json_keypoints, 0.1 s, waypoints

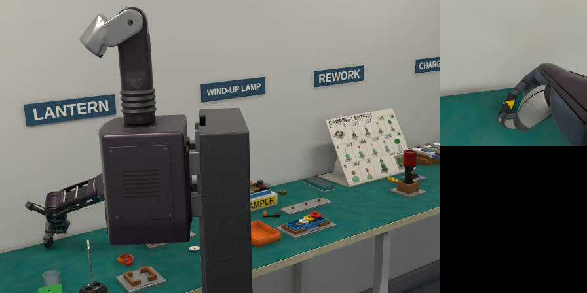R 452 -624 36, 41 -6 -91, -15 -99 0, 19, tips 13 18 104, 12 61 105, 5 37 59, -8 34 52, -17 33 47. Base. Camera -73 984 737, -3 -97 -25, -100 4 -3
{"arm": {"points": [402.2, -616.8, 145.2, 454.8, -605.2, 36.2, 449.1, -643.4, 36.2], "thumb": [12.8, 17.5, 104.1], "index": [12.3, 60.9, 105.1], "middle": [5.3, 36.6, 58.5], "ring": [-7.9, 33.8, 52.4], "little": [-17.3, 32.7, 47.4]}, "base": [0.0, 0.0, 0.000]}

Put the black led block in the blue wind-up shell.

{"arm": {"points": [392.0, -613.4, 215.1, 442.4, -602.1, 106.2, 442.2, -625.8, 106.2], "thumb": [13.8, 30.8, 101.1], "index": [13.8, 46.2, 102.1], "middle": [5.4, 36.6, 54.7], "ring": [-8.3, 33.8, 49.5], "little": [-17.1, 32.7, 45.1]}, "base": [0.6, 0.2, 0.000]}
